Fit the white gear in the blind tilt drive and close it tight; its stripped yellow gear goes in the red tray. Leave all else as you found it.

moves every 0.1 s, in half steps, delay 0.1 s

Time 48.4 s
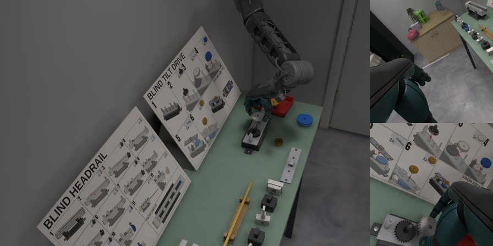C542 R541718499499600500421500561024t515520625i514572625m507545563r490543556e539645566 L631665478499600500525500597096t515512623i521394624m504394625r487393622e726626480

R499510498
hold
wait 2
R500502500
R498508501502500499500
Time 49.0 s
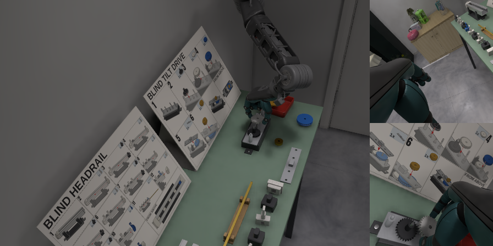C542 R541720499500600500421500562024t515520625i514572625m507545563r490543556e539646566 L631665478499600500525500597096t515512623i521394624m504394625r487393622e726626480

R498512501
R500512500t499512498i502488498
R500510500
R500510500
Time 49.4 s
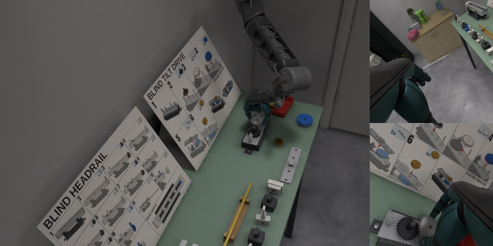C542 R541722499500600501421500562024t515520625i515572625m507545563r490543556e540647565 L631665478499600500525500597096t515512623i521394624m504394625r487393622e726626480

R500512500
R500512500
R500510500500494500500
R500506500500480500500t502512498
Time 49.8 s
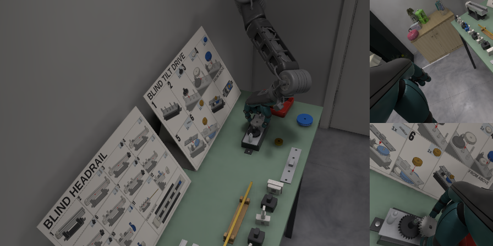C542 R541724499500600501421500562023t514520624i515572626m507545563r490543556e541648565 L631665478499600500525500597096t515512623i521394624m504394625r487393622e726626480

R500502500500470500500
R500502500500468500500
R500502500500468500500
R500502500500468500500
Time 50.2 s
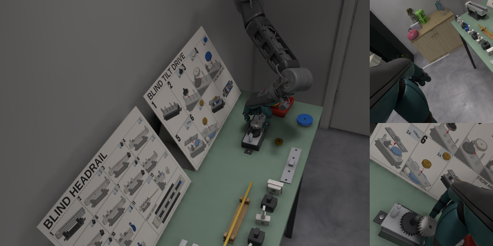C542 R541725499500600501411500546024t514520624i515572626m507545563r490543556e539647568 L631665478499600500525500597096t515512623i521394624m504394625r487393622e726626480

R499502498500468500500t501509498i501491498
R499502498500468500500t501505499i501494499m500500501r500500501
R500502500t501506499m500500502r500499502e493488507
R500504500500508500500m500499503r500499503
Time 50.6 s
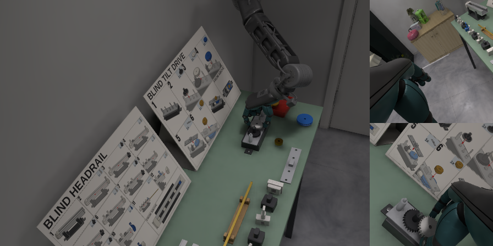C542 R541726499500600501403500523024t514519624i515572625m507545563r490543556e537645571 L631665478499600500525500597096t515512623i521394624m504394625r487393622e726626480

R499504498500526500500t500504500i500497500m500500501r500500501
R500506500500532500500t499500500i499500500m500500498r500501498
R501504502500526500500t500498500i500502500
Rt500496500i500504500
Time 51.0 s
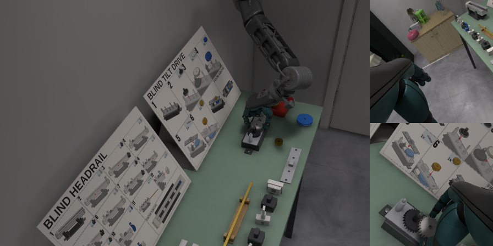C542 R541727499500600502407500536025t514519625i515573626m507545565r490543557e538646569 L631665478499600500525500597096t515512623i521394624m504394625r487393622e726626480

Rt501495500i501506500m500500502r500499502
Rt501497500i500505500m500500506r500499505
Rr500499505
R499492498m500500506r500499505
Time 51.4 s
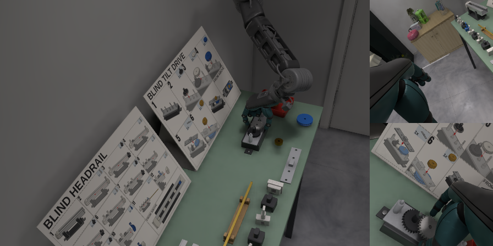C542 R541727499500600502409499541033t515514624i515579626m507544566r490542558e539647568 L631665478499600500525500597096t515512623i521394624m504394625r487393622e726626480

R500476500m500499505r500499505
R503458501t500494500i500506500m500499504r500499504
R511442502r500499503
R529442507500498500500
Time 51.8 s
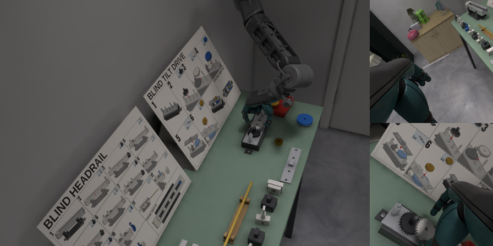C542 R542722499500600502409499541034t515513624i515581626m507543573r490541565e538645569 L631665478499600500525500597096t515512623i521394624m504394625r487393622e726626480

R554462517500496500500m500500501
R575490523500496500500e502502496
R590512527500496500500
R594526527500496500500
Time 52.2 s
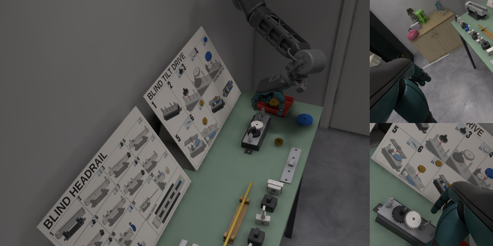C542 R552714502500600501408500539041t515508624i515585626m507543574r490540566e537643570 L631665478499600500525500597096t515512623i521394624m504394625r487393622e726626480

R592538528500494500500
R590544527
R586546525499496498500
R572540522499496498500e527532482
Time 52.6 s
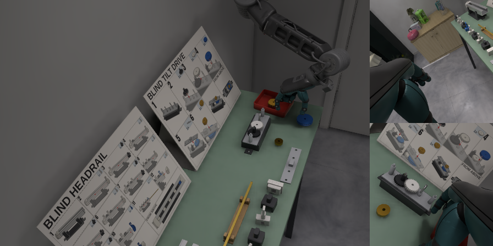C542 R572721508500600501406499535041t515508624i515585626m507543574r490540566e542651566 L631665478499600500525500597096t515512623i521394624m504394625r487393622e726626480

R554532517500496500500
R533520510
R515510505
R503502501
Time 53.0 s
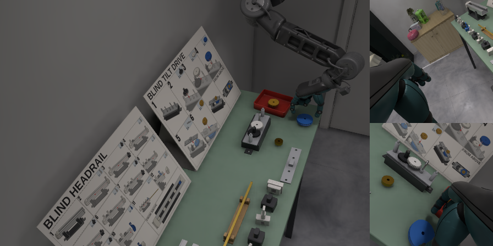C542 R584728512500600500406500533041t515508624i515585626m507543574r490540566e547657563 L631665478499600500525500597096t515512623i521394624m504394625r487393622e726626480

hold
hold
hold
R500516500
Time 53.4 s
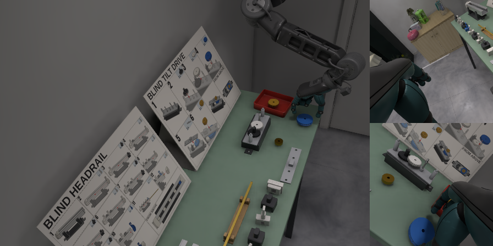C542 R585728512500600500406500533041t515508624i515585626m507543574r490540566e547657563 L631665478499600500525500597096t515512623i521394624m504394625r487393622e726626480

R500532500
R501534502
R500524500t500506500i500496500
R500514500t500512500i500489500
